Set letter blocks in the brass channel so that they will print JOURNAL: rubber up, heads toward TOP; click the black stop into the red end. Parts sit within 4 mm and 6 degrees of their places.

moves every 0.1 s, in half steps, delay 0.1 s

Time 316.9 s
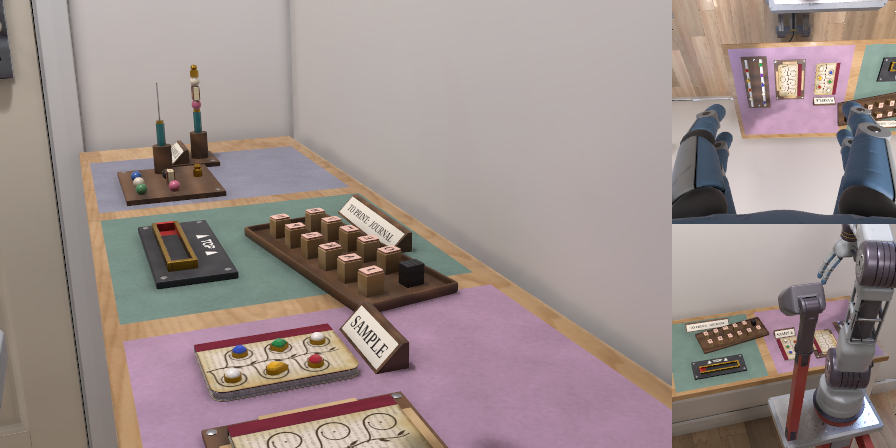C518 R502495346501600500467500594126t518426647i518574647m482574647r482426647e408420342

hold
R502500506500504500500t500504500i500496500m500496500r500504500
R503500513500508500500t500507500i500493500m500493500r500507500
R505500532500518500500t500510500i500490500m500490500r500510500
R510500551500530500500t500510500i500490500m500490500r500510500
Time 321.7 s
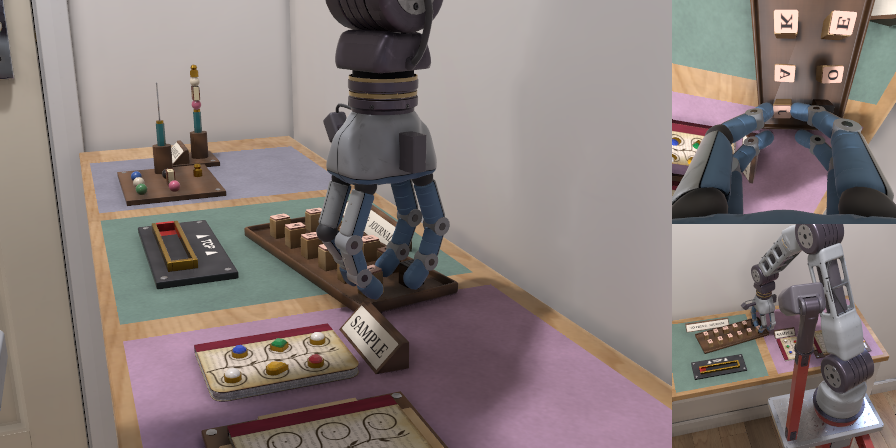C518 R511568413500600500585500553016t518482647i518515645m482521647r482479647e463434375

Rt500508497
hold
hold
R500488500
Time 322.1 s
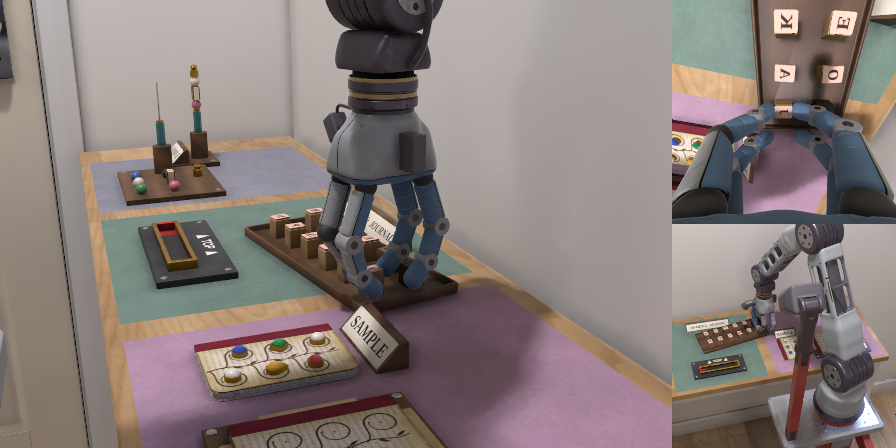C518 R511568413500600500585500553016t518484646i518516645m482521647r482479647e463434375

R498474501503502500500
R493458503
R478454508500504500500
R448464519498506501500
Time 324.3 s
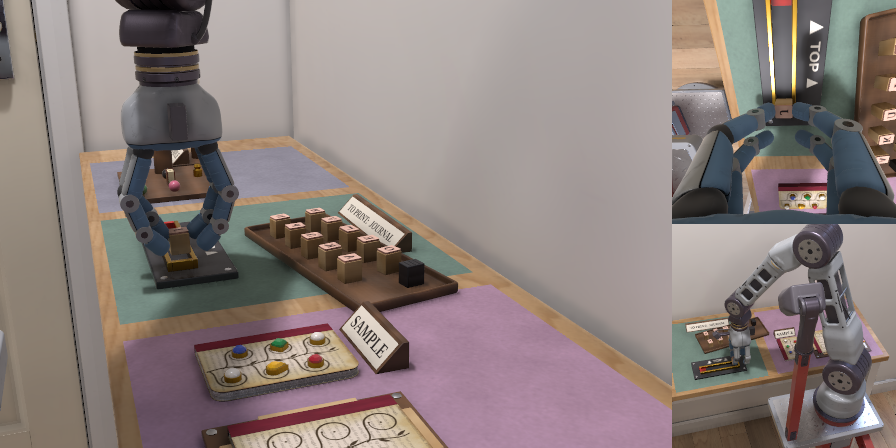C518 R462564431500600501594500533016t518484646i518516645m482521647r482479647e437427378

R502510499
R502510499
R502510496
R502510496
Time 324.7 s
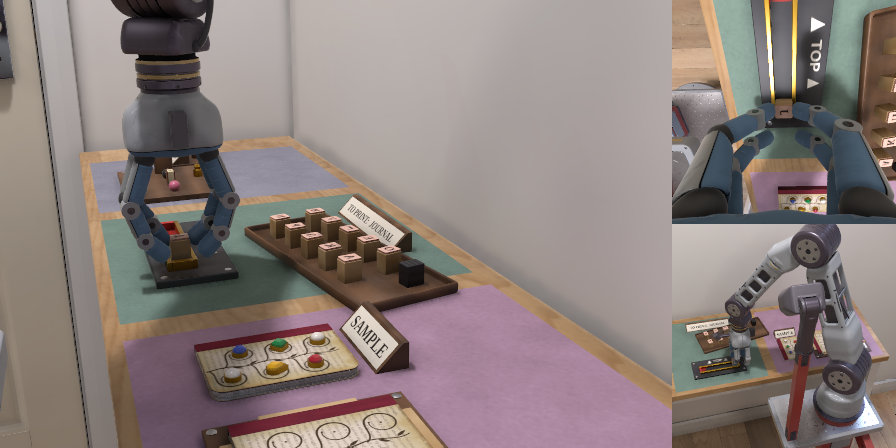C518 R462566431500600501594500533016t518484646i518516645m482521647r482479647e438428379

R502508496
hold
R500502497
hold
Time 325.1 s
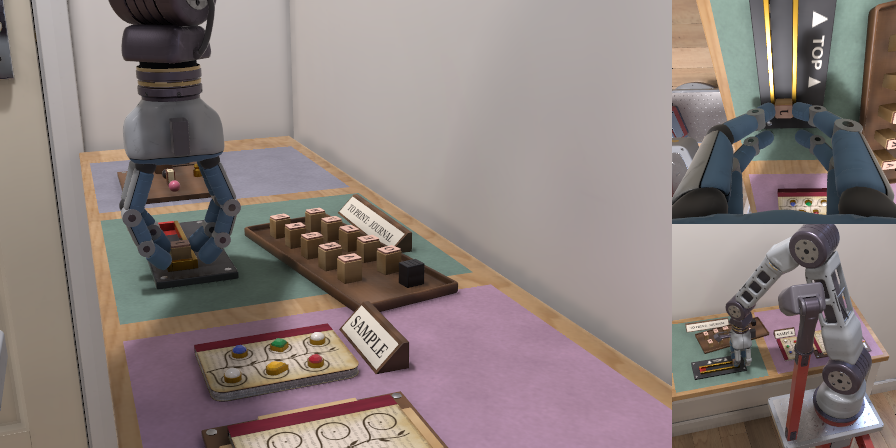C518 R462567430500600501594500533016t518484646i518516645m482521647r482479647e438428380

hold
hold
Rt500494499i500503499
Rt500495499
hold
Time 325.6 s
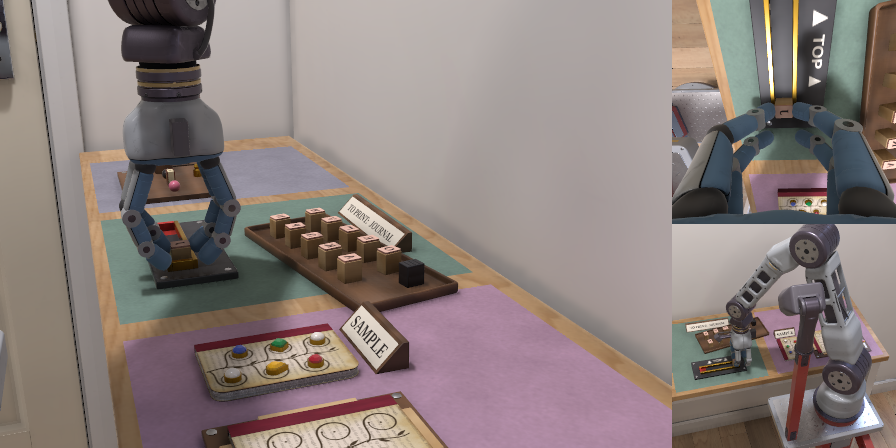C518 R462567430500600501594500533019t518482646i518517645m482521647r482479647e438428380

Rt500496500i500505501
Rt500499501i500503501
Ri500501501
Ri500500501
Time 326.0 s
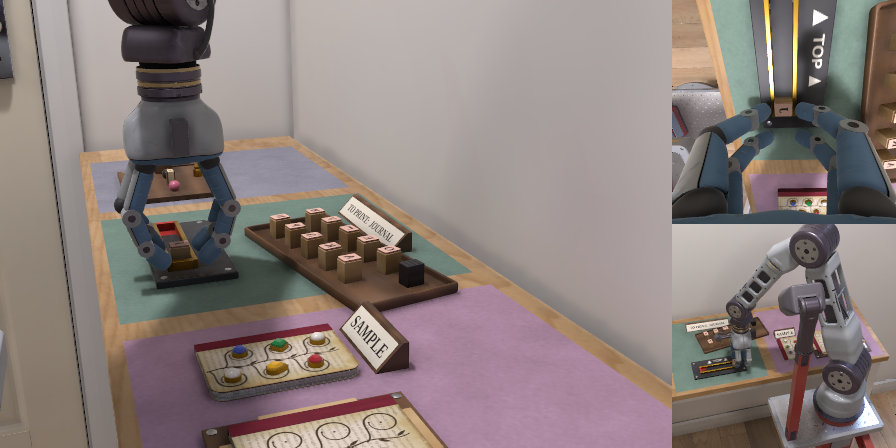C518 R462567430500600501594500533026t518479646i518521646m482521647r482479647e438428380

Ri500500501
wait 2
R500492500497500500500
R503482500
R518472500499498498500
R543470499500496500500
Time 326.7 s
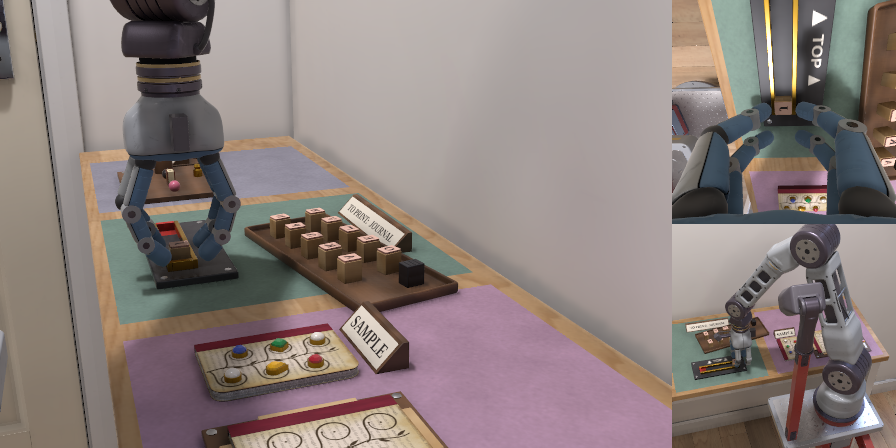C518 R462565430500600500594500533026t518479646i518521646m482521647r482479647e438427378

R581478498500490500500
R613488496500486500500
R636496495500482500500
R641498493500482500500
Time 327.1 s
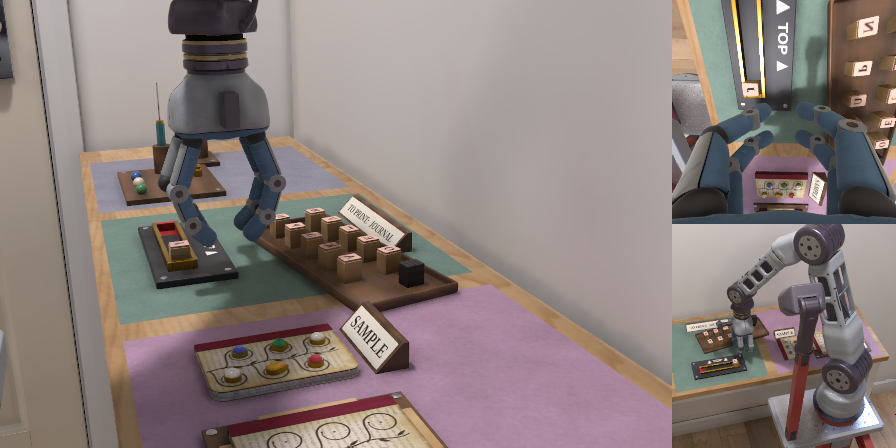C518 R480561429500600500592500540026t518479646i518521646m482521647r482479647e446429377

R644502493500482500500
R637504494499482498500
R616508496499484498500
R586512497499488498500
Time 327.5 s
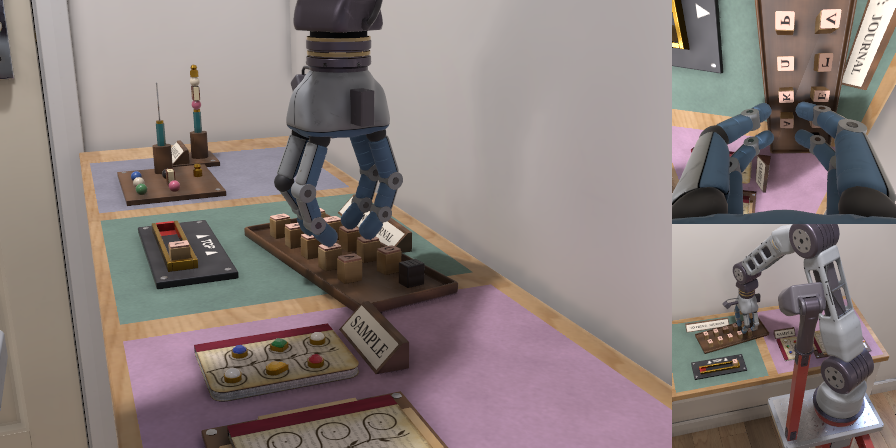C518 R508561428500600500586501552026t518479646i518521646m482521647r482479647e460435380

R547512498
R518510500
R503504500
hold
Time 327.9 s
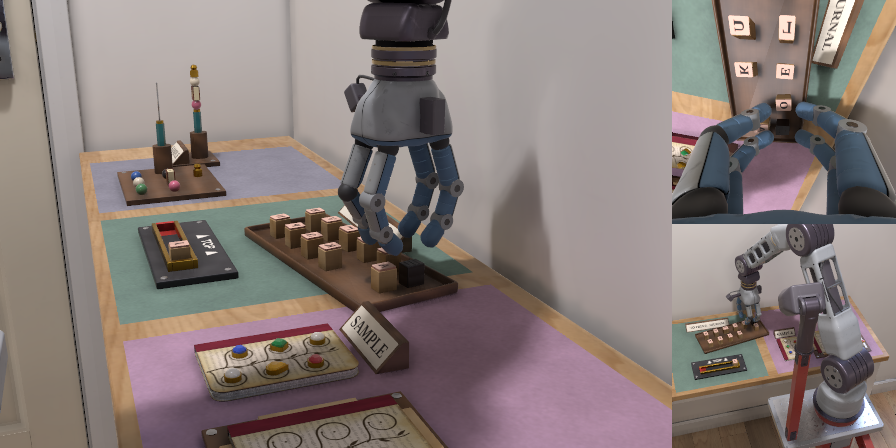C518 R517563427500600499584501555026t518479646i518521646m482521647r482479647e464437382

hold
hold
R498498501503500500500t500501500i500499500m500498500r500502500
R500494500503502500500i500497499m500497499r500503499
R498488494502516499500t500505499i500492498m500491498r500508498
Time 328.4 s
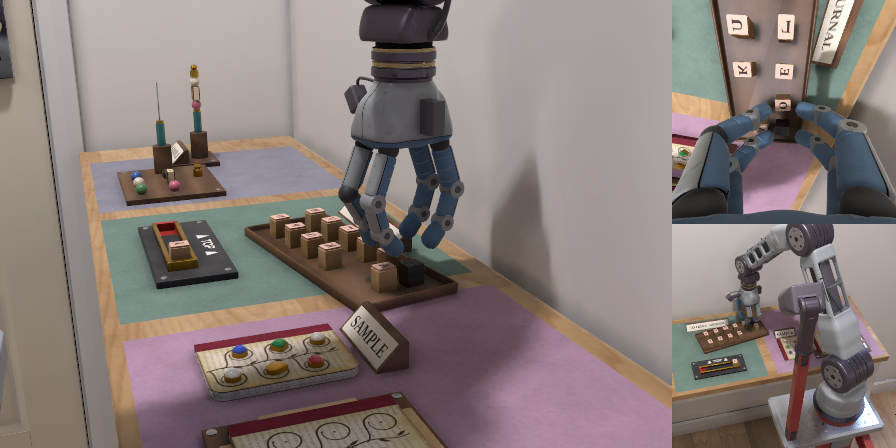C518 R517563427500600500584500555026t518479646i518521646m482520647r482480647e464437381

R493488488500536500500t500502500i500499500m500499500r500501500
R486490480500570500500t500503499i500496499m500496499r500505499
R480496472500598500500t500499500i500503501m500504501r500497501
R476498471500618500500t500499501i500502501m500503501
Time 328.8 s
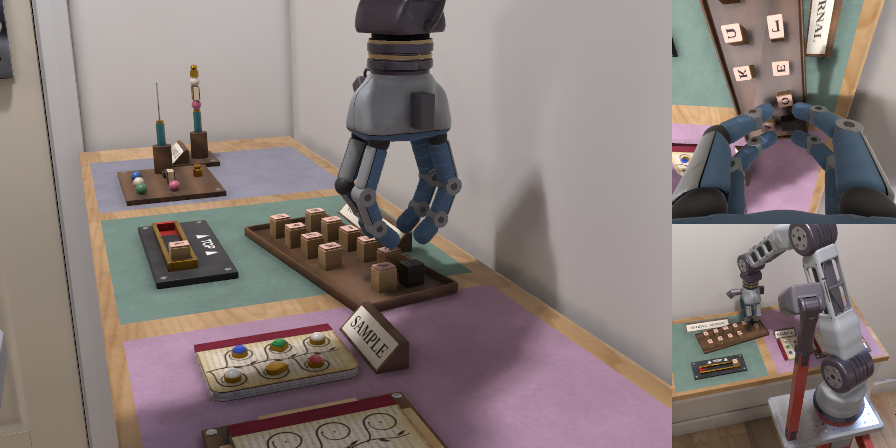C518 R515561425500600501597500524018t518482646i518517645m482516646r482484646e462434378

R476500473500626500500
R477500478500628500500
R479502481500622500500
R483506485498602501500
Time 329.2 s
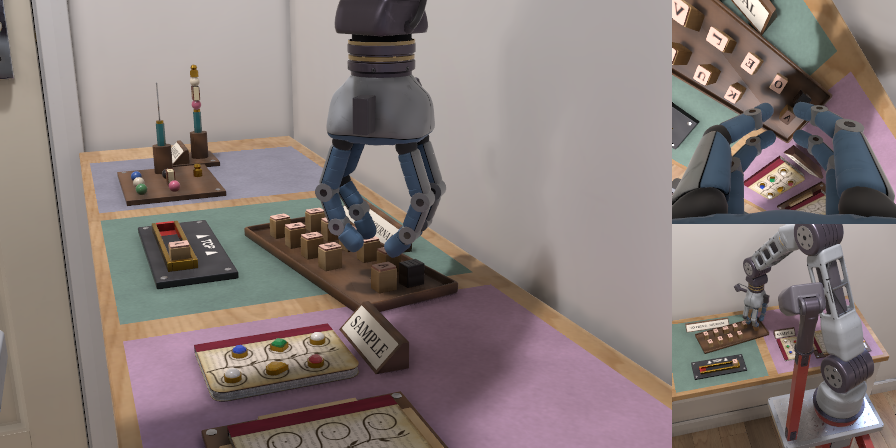C518 R510561419500600501582500442022t518481647i518519646m482519647r482482646e458432375

R490512490498576501500
R495512497500544500500
R499510498500518500500
R500506500500504500500
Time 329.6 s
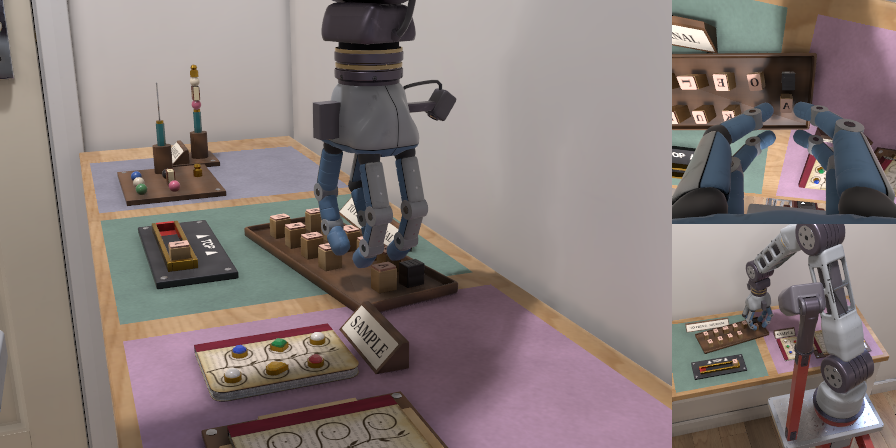C518 R508563418500600501547501412022t518481647i518519646m482519647r482481646e459432375

hold
hold
R500502497
R501504494497500500500
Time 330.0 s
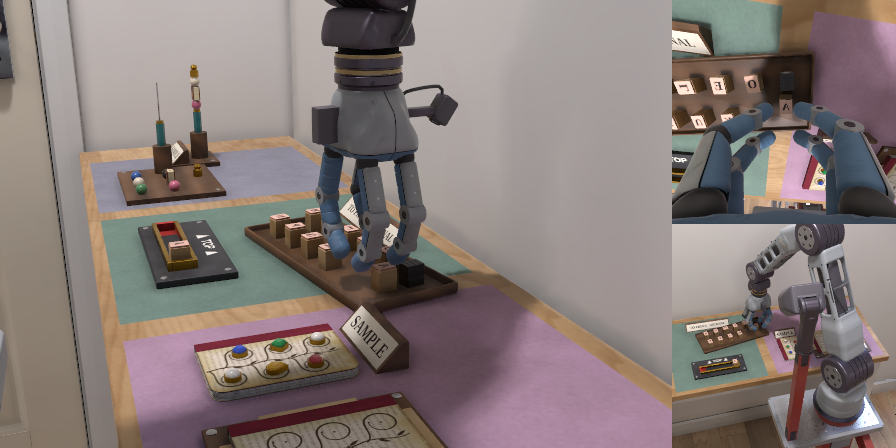C518 R508564418500600501547501412022t518481647i518519646m482519647r482481646e459432375

R502506496
R502510499
R500514500
R500518500
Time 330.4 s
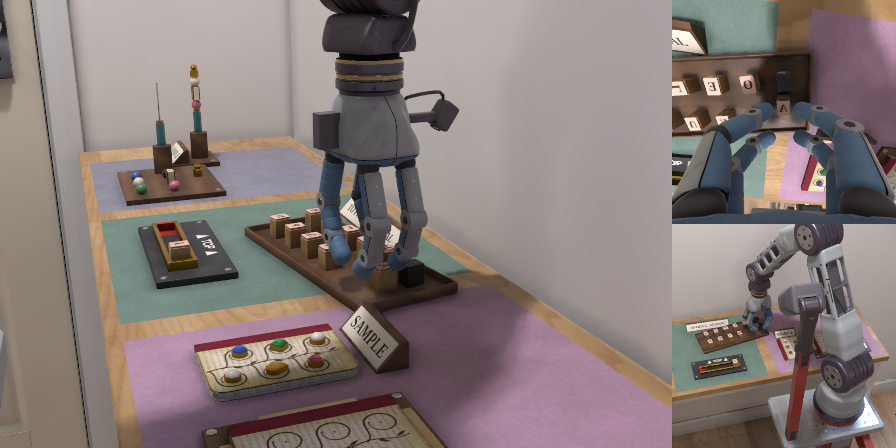C518 R509566417500600500547500412022t518481647i518519646m482519647r482481646e460433376

hold
hold
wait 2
Rt500504500i500497501
Ri500493498
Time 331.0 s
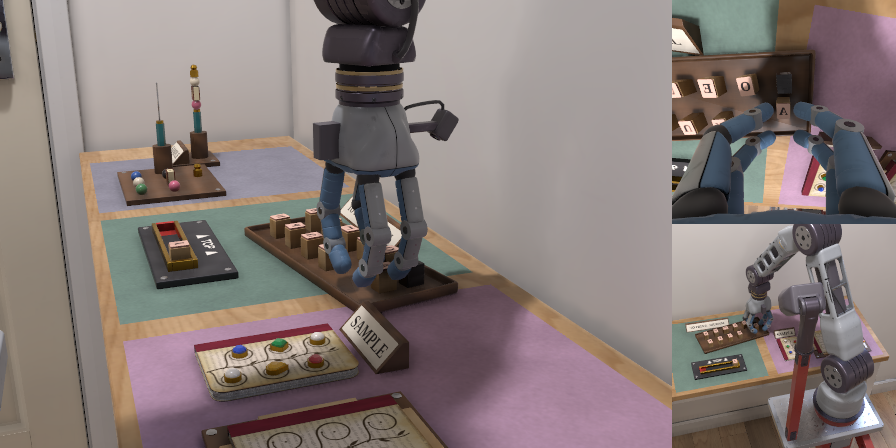C518 R509567417500600500547500412021t518481647i518519646m482519647r482481646e461434377

hold
Ri500493498
Rt500502499i500493497
Rt500503499
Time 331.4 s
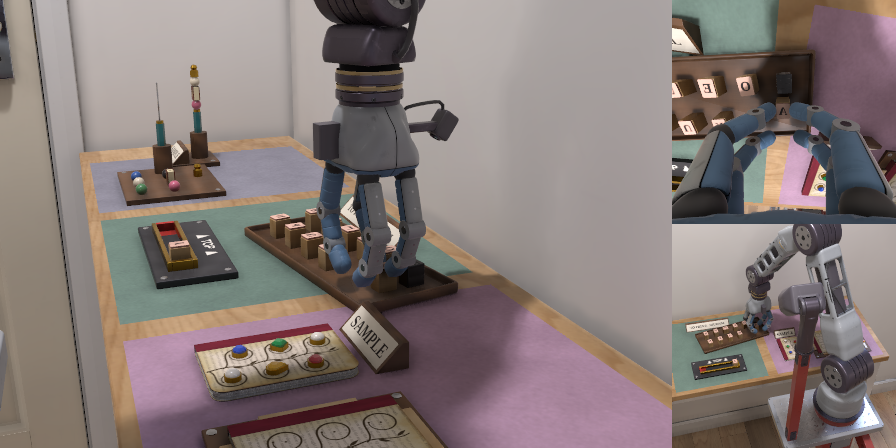C518 R509567417500600500547500412013t518484647i518513645m482519647r482481646e461433377

Rt500504498
Rt500505498
Rt500506498
hold
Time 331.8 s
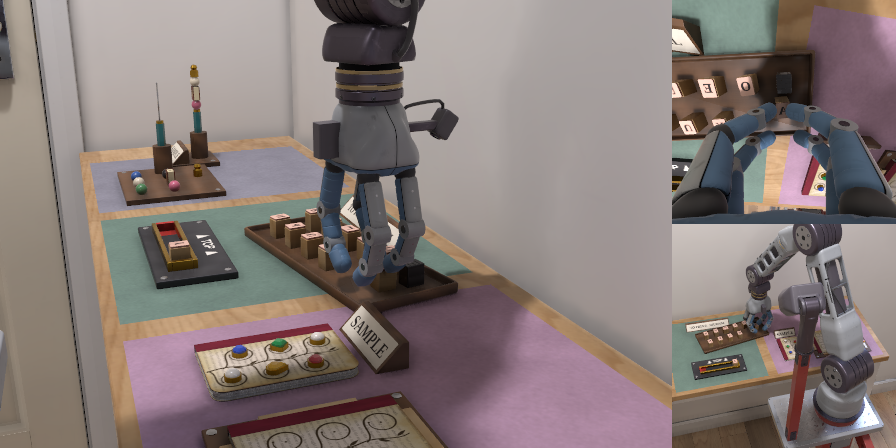C518 R509567417500600500547500412008t518485646i518510643m482519647r482481646e461433377

hold
R500494500
R499482498501500502500
R499470498t500497501
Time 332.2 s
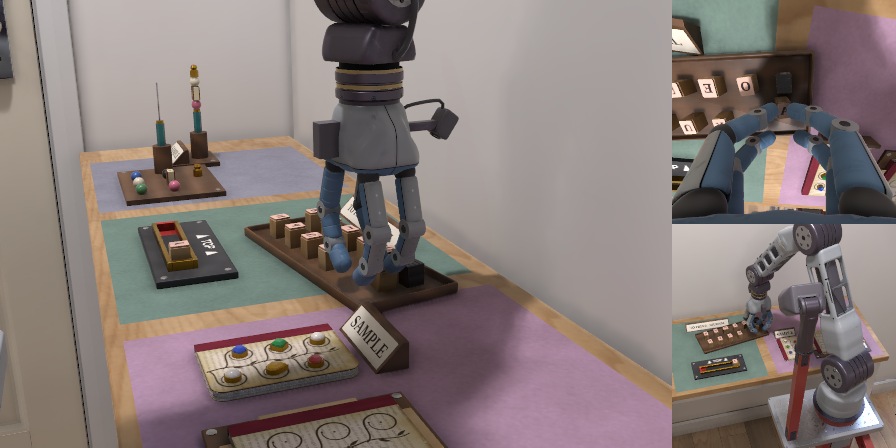C518 R509566417500600500547500412008t518488646i518511644m482519647r482481646e460433376

R496464498t500495502
R486472496t500493502
R477484491
R477498491t500499500i500497499
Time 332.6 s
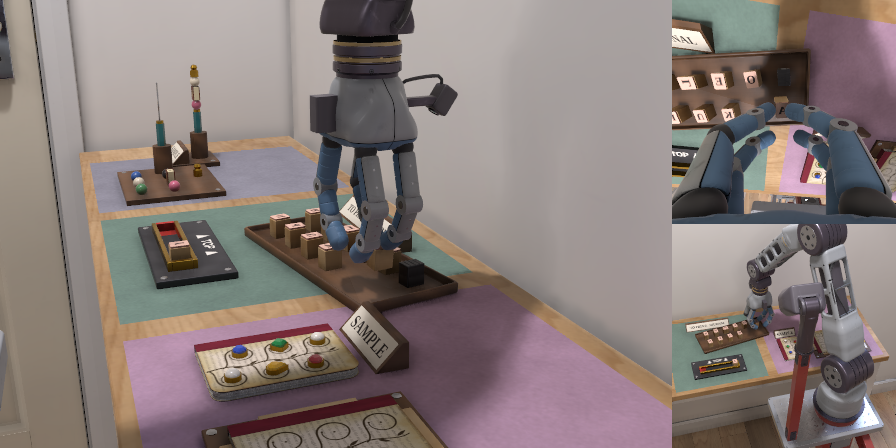C518 R507560416500600500547500412010t518482648i518508643m482519647r482481646e456430373

R482506491t500503499
R491520495t500504499
R496520498
hold
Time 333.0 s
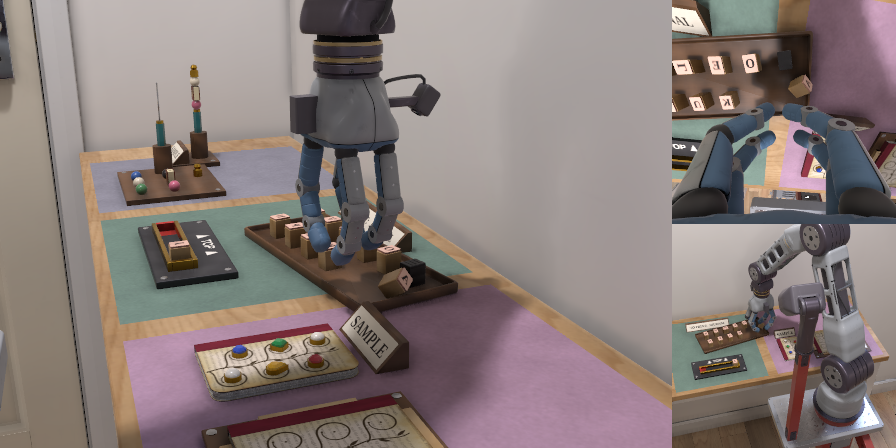C518 R504562415500600500547500412006t518484647i518506642m482519647r482481646e456430373

Rt500501500
Rt500499500i500511504m500498500r500502500
R502500499497496500500t500495500i500514504m500502500r500498500
R504500499494490499500t500492500i500516504m500505500r500495500
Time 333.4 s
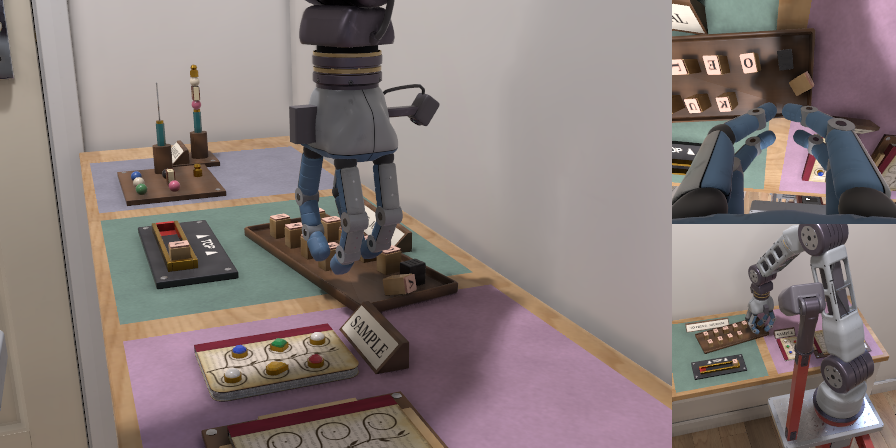C518 R504563415500600500547500412010t518484647i518510644m482518647r482482646e456430373

R512500498489478496500
R517500499482468494500
R520500496477460493500
R522500498477456493500i500501500
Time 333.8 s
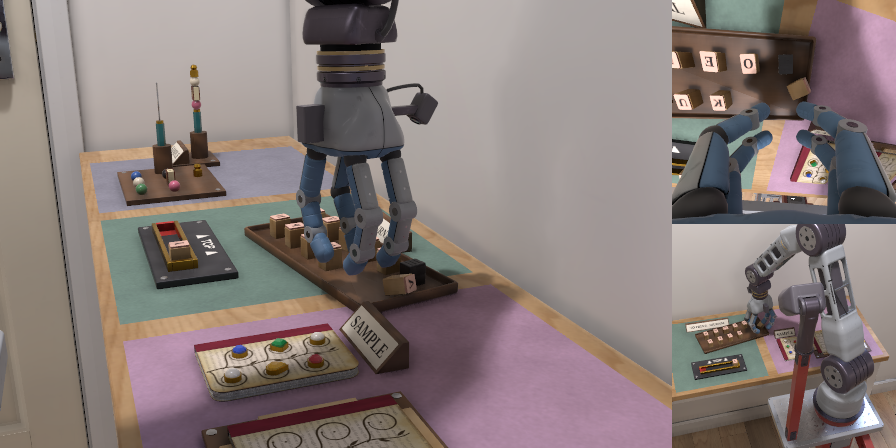C518 R506563414503600491561491421030t518477647i518523647m482523647r482477646e457432377

R523500497477456493500
R522498498477456493500
R519498498479464494500
R512500498486476496500
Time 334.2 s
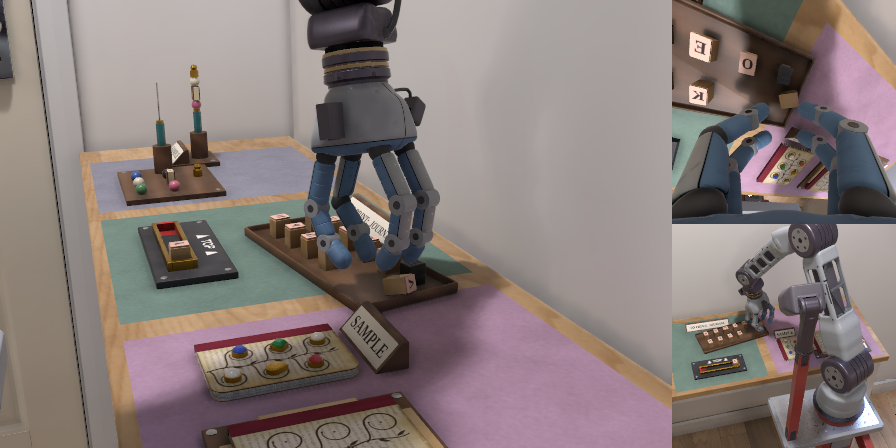C518 R511563413512597477581477445030t518477647i518523647m482523647r482477646e458434381

R507500499493488498500
hold
hold
hold
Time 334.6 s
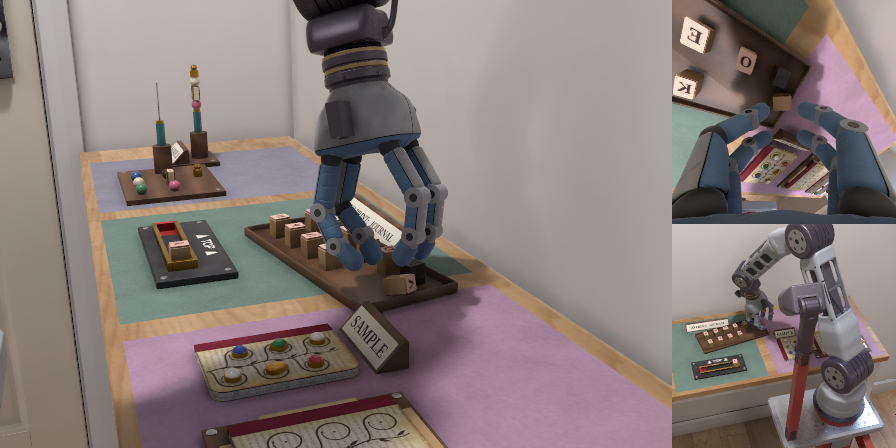C518 R512563413516595474584473453030t518477647i518523647m482523647r482477646e458434382

R500508500
R500514500
R503520497
R503522495
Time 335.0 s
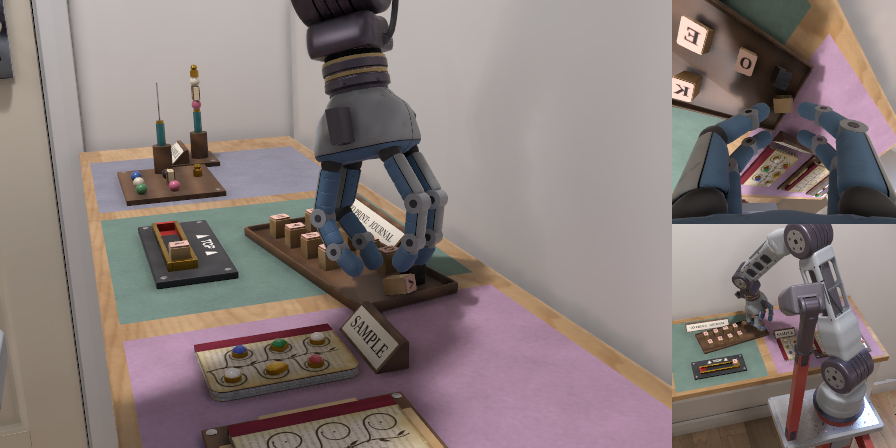C518 R512565413516595474584473453030t518477647i518523647m482523647r482477646e459435383

R503522495
R502518496
R502510496
hold
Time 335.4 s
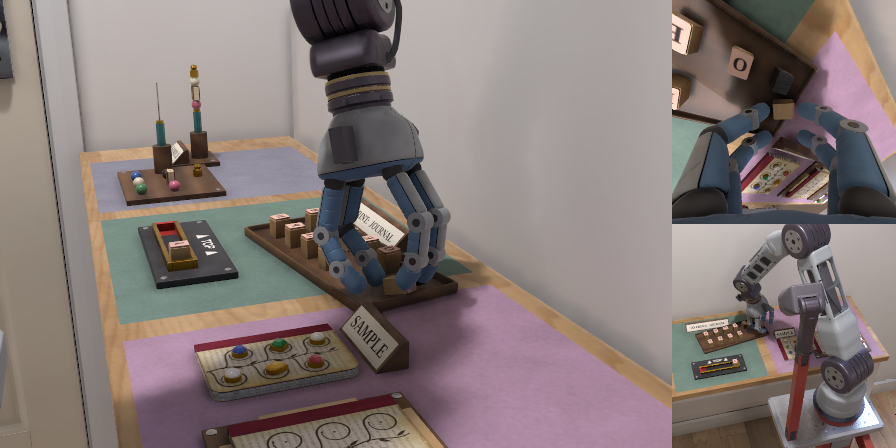C518 R513569412516595474584473453030t518477647i518523647m482523647r482477646e461437385

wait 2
Rt500505500i500496500
Ri500495500
hold
Ri500495499
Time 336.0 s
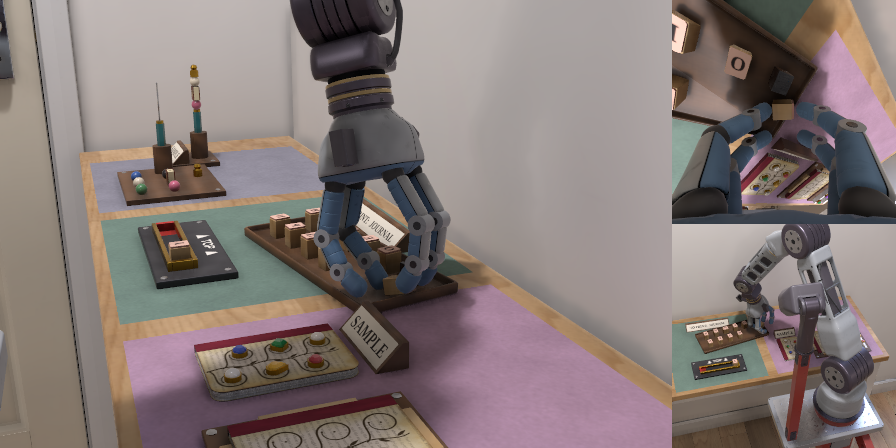C518 R513569412516595474584473453023t518481647i518520647m482523647r482477646e461437384

Rt500501499i500494498
Rt500502499i500493498
Rt500504498i500493498
Rt500506498
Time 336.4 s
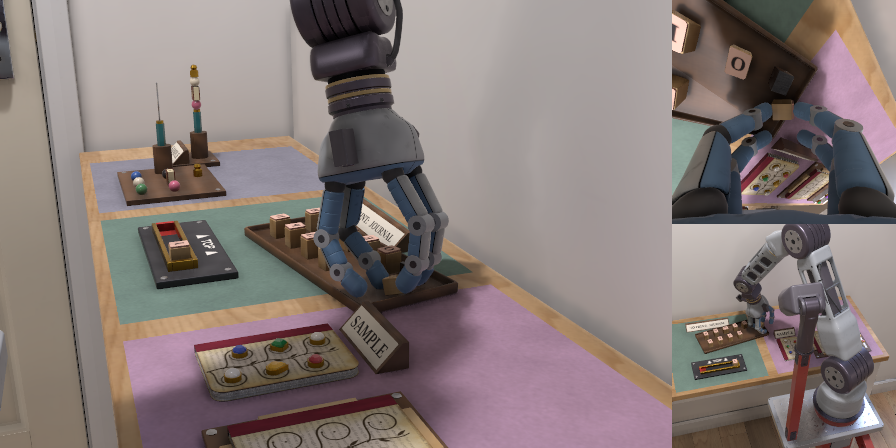C518 R513569412516595474584473453021t518480647i518517646m482523647r482477646e461437384

Rt500507498i500494498
Rt500508498
hold
hold
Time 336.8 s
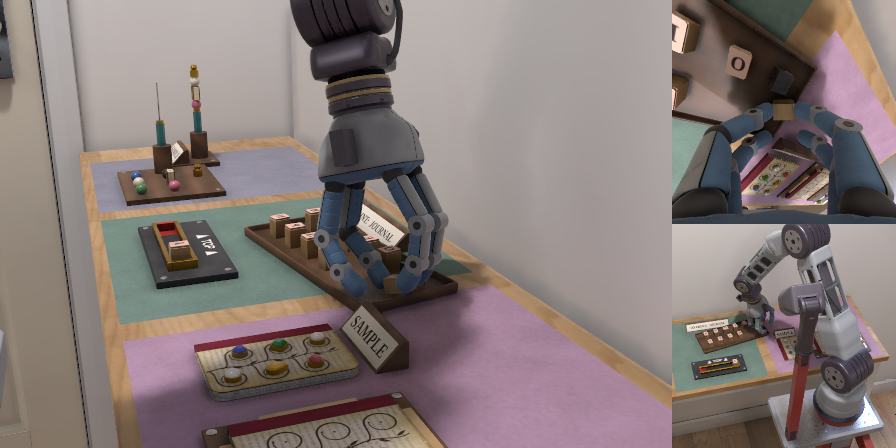C518 R513569412516595474584473453020t518483646i518518646m482523647r482477646e461437384

R500494500
R500488500
R505482496501500502500
R510484490507498505500
R518488478513498510500
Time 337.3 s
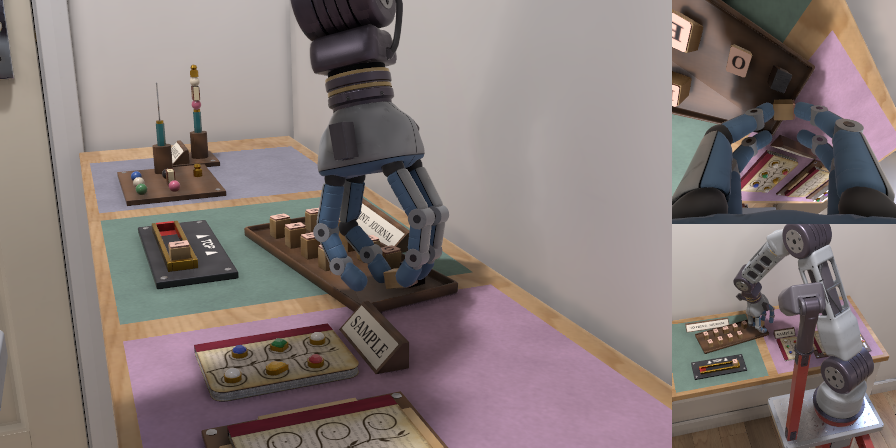C518 R514566411515596475584474453020t518483646i518519646m482523647r482477646e460435382

R523496468519496513500
R531502462523494515500
R531506462525494515500
R529512466523494515500
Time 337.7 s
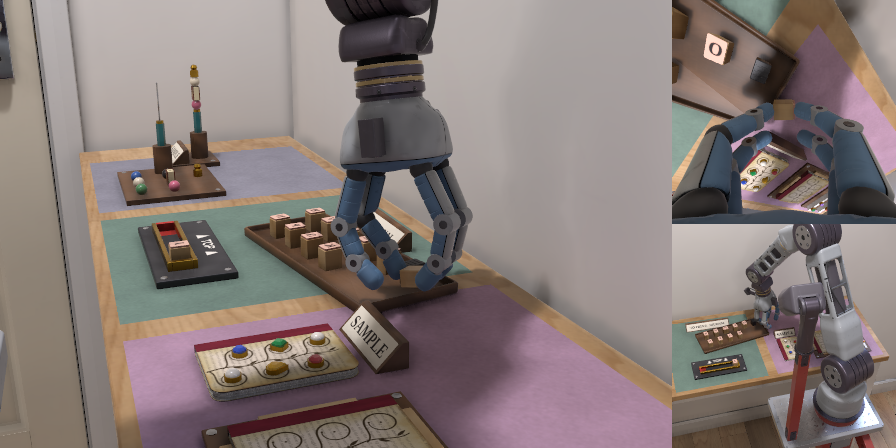C518 R518566405507599488588488454020t518483646i518519646m482523647r482477646e464434374

R524516473519496510500
R516520482511496507500
R507520489505498503500
R502518499
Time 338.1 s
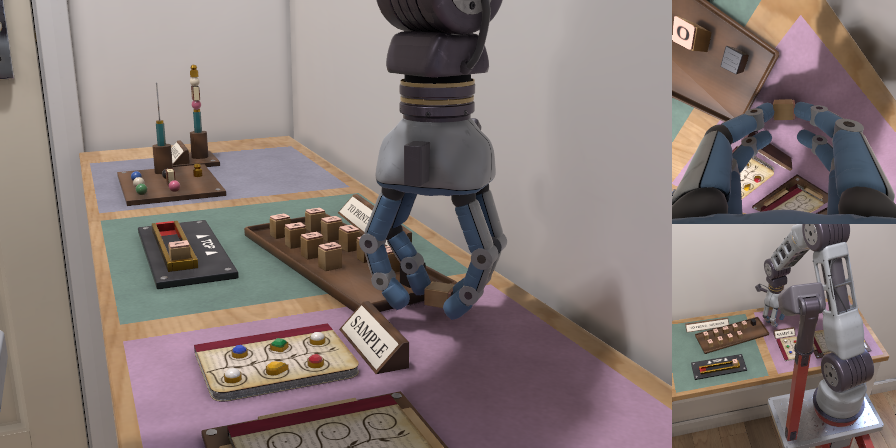C518 R522569401500600499590499455020t518483646i518519646m482524647r482477646e469435370

R500512500
hold
hold
hold
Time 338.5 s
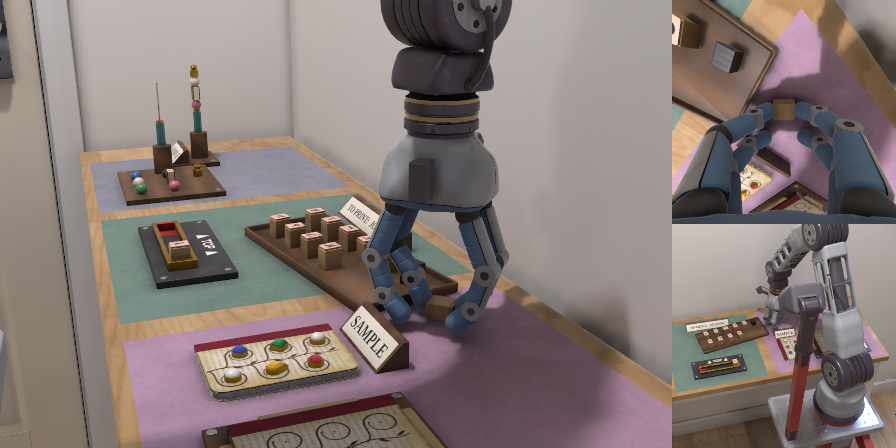C518 R522571401500600500590500455020t518483646i518519646m482524647r482477646e470436371

Rt500494500i500504500
Rt500495499
Ri500503499
Rt500497500i500503500
Rt500499501i500501500
hold
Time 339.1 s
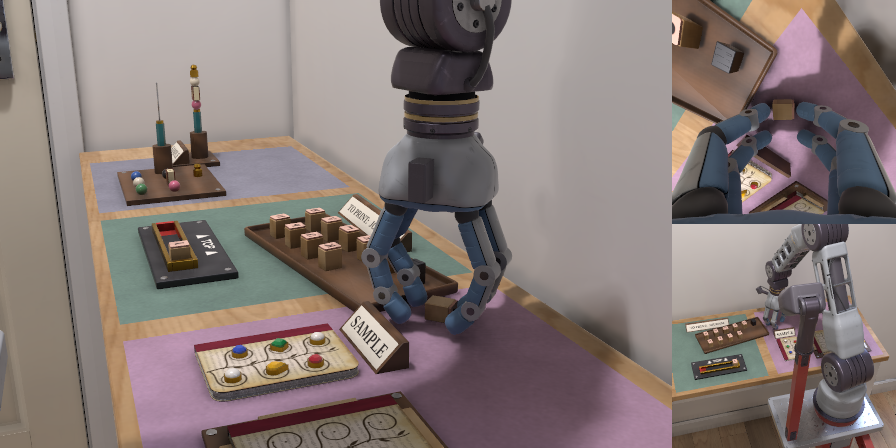C518 R522571401500600500590500455029t518477647i518523646m482524647r482477646e470436371

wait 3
R500488500t500502500i500499500m500498500r500502500
R500474500501502502500t500506498i500493498m500492498r500507498
R502458499503516500500t500501500i500499500m500498500r500501500
R503452500500534500500t500499500m500501500
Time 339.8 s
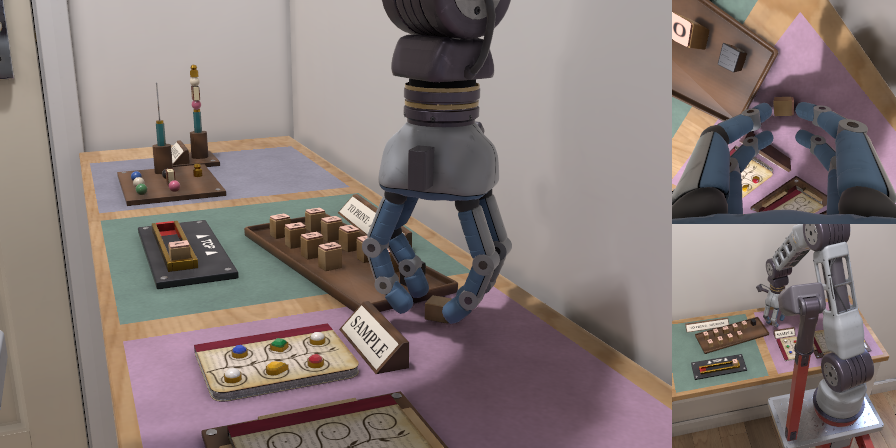C518 R523567400500600500588500452022t518481646i518519645m482519646r482481645e467434369

R507462502500566500500t500497501m500503501
R509480505500594500500i500502501
R514494504500612500500
R515498506497618500500
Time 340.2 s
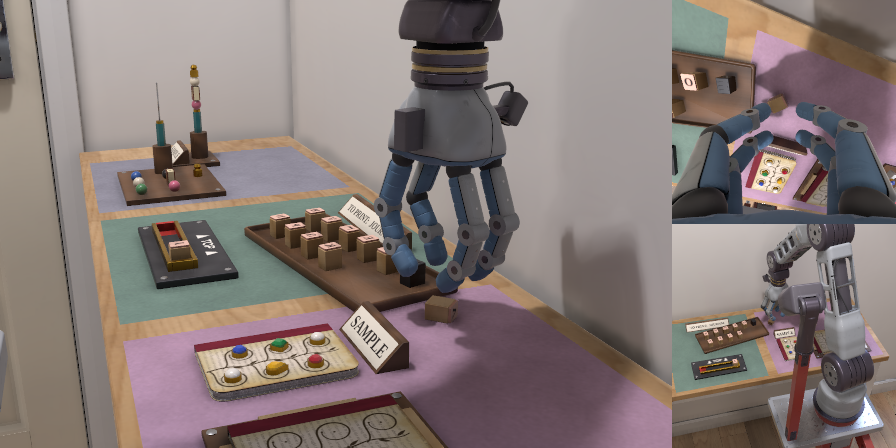C518 R524561401500600501548501412027t518478647i518522647m482522647r482478646e465432368

R521502506497620500500
R523502507500616500500
R523508507500596500500
R517512505500572500500
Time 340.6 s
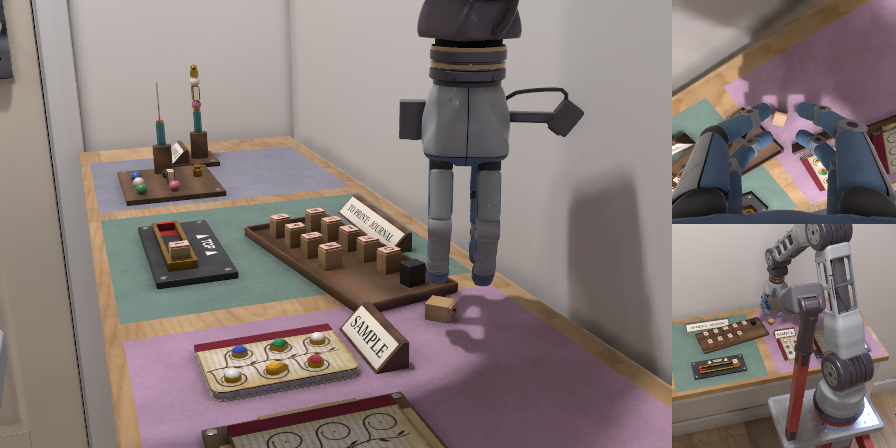C518 R529562402500600501473501404028t518478647i518522647m482522647r482478646e468434369

R510512502499540498500
R504508499500518500500
R500506500500504500500
R500502500
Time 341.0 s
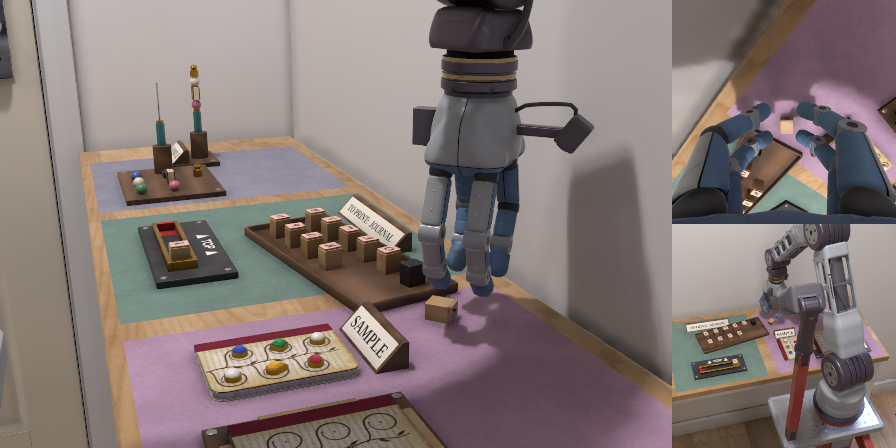C518 R530564403500600500455500411028t518478647i518522647m482522647r482478646e470435370

hold
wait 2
R497506497497500497500
R495514497498500494500
R495522497498500494500
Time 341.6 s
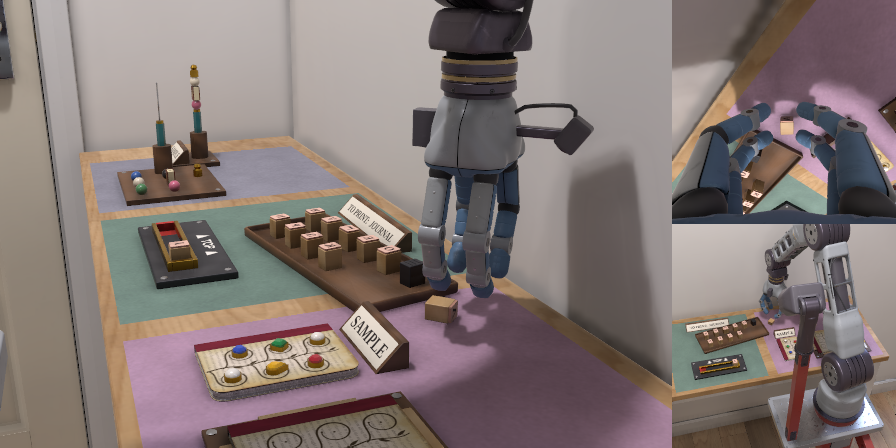C518 R530564402501600500455500411028t518478647i518522647m482522647r482478646e470435370

R499526498
R499530498
R500526500
R500516500
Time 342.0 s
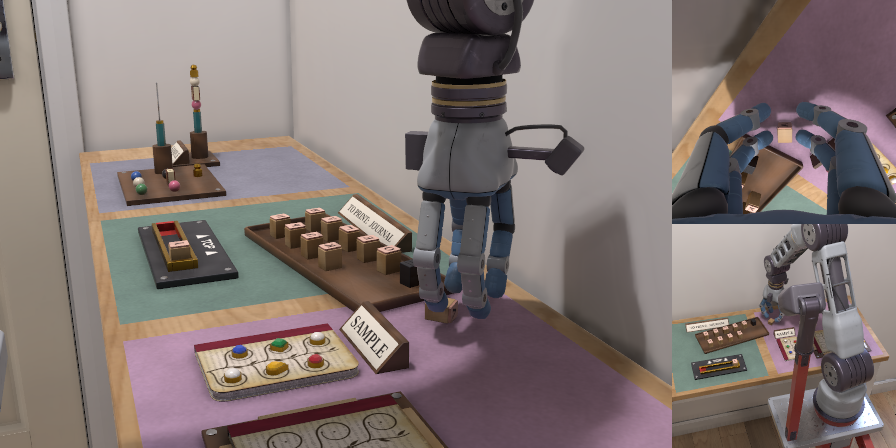C518 R529570402503600499455500411028t518478647i518522647m482522647r482478646e472437372

hold
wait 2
Rm500495500r500503501
Rm500493498
Rm500493498r500504500
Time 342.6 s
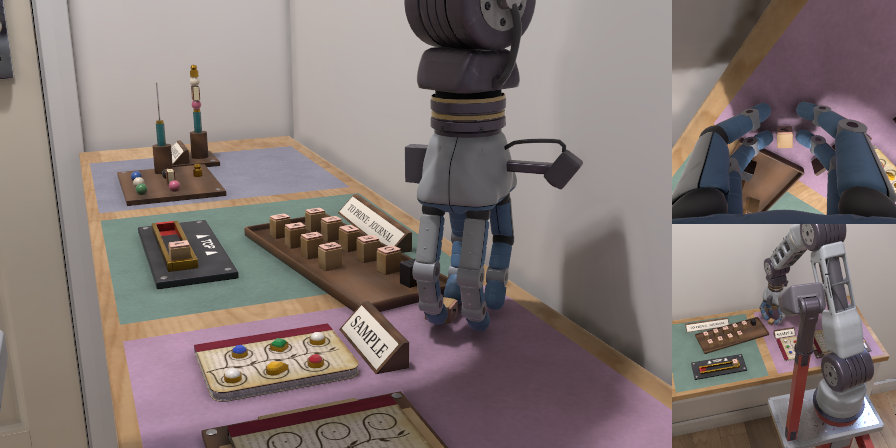C518 R529571402503600499455500411028t518478647i518522647m482520647r482479647e472438372

Rm500493498r500504500
Rm500494498
Rm500493497r500505499
Rr500507498
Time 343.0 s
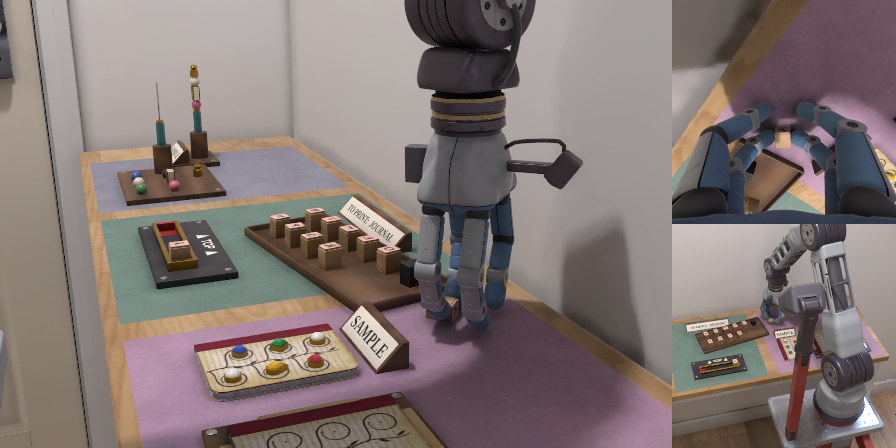C518 R529571402503600499455500411028t518478647i518522647m482514645r482481648e472438372

hold
hold
R500492500498502501500
R500482500
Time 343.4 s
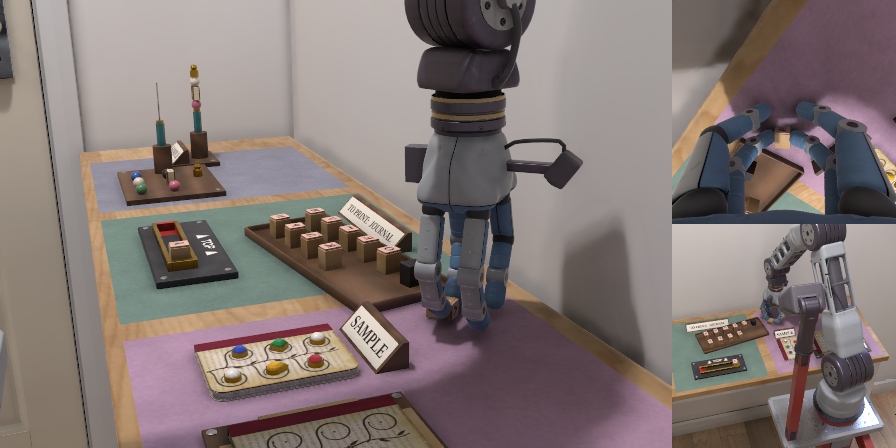C518 R529571402503600499455500411028t518478647i518522647m482513644r482481647e472437372

R500470500
R500464500500496500500
R497460505500486500500
R492462512499472498500
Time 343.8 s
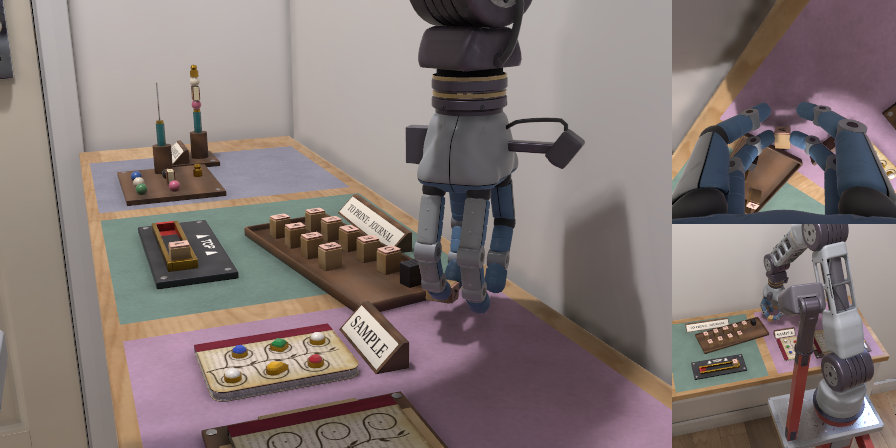C518 R529565402503600498456500410028t518478647i518522647m482513644r482481647e468435370

R482474525499448496500
R474486534498426491500
R466494541500410482500
R462496542504406473500
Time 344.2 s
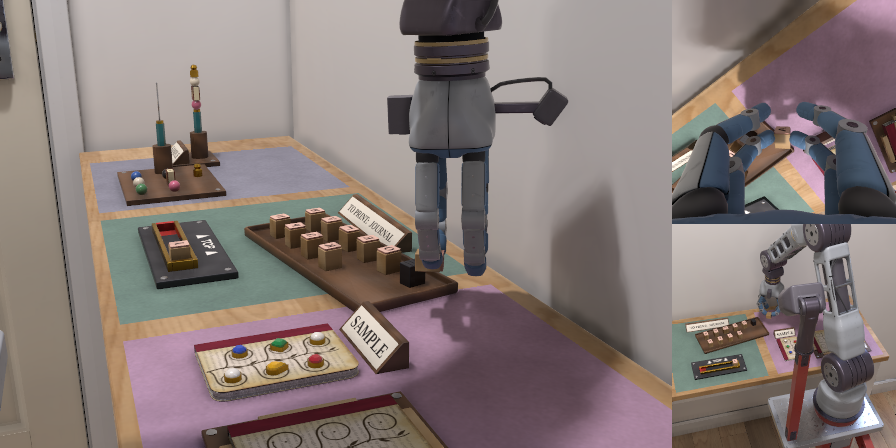C518 R525560407508600499494500400028t518478647i518522647m482513644r482481647e462432371

R459496538510408468500
R461496534515412465500
R469496522516434472500
R480498511512462483500
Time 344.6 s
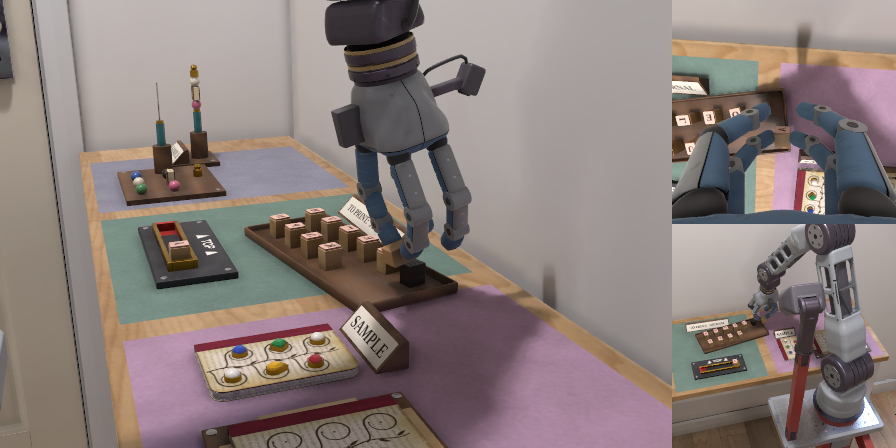C518 R518559415526595517554500416028t518478647i518522647m482513644r482481647e452427367

R491500505509482492500
R493498503509486495500
R494500505506488495500
R494500505506486495500
